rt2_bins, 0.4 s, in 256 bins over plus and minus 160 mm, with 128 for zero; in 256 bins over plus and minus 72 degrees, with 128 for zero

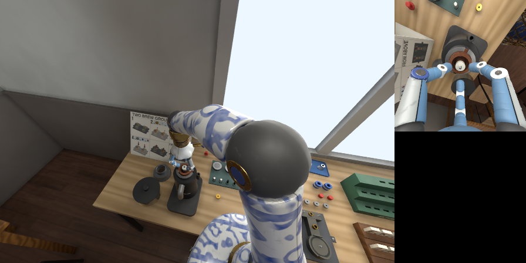R 349 309 279, 1 -1 -100, -100 9 -1, 38, tips 0 -27 147, 23 14 146, -24 14 147. Base. Camera 19 170 845, 68 16 -71, 23 -97 0

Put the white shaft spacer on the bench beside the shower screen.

0 127 129 104 128 128 128 187 128 128 128 128 128 128 128 128 128 128 128 128
